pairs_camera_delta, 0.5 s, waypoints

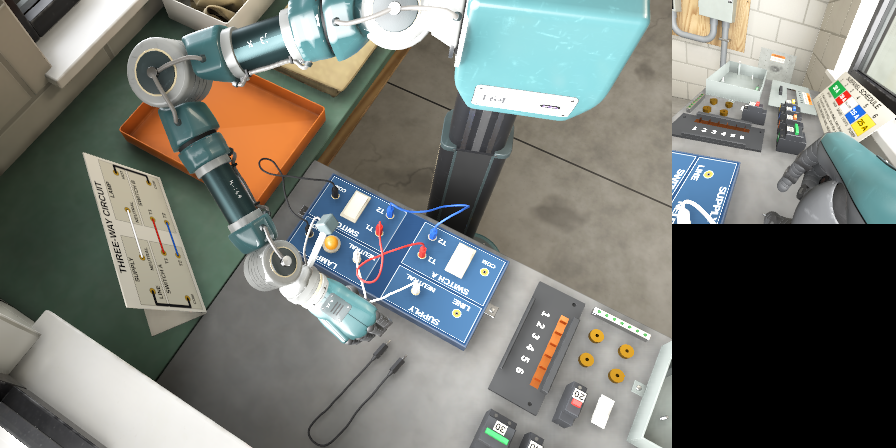R 72 155 978, 46 23 86, 67 54 -51, 11, tips 15 28 124, 15 66 126, 6 44 74, -10 40 66, -22 39 60. Base. Camera 1113, -5 -43 -90

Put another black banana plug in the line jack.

position x=+24 y=+119 z=+64 rotation rx=+17.1 ry=+0.9 rz=-6.9 grip=+1 index index_x=+0 index_y=+0 index_z=+0 middle middle_x=+0 middle_y=+0 middle_z=+0 ring ring_x=+0 ring_y=+0 ring_z=+0 little little_x=+0 little_y=+0 little_z=+0 | base forward=+0 left=+0 turn_left=+0.0
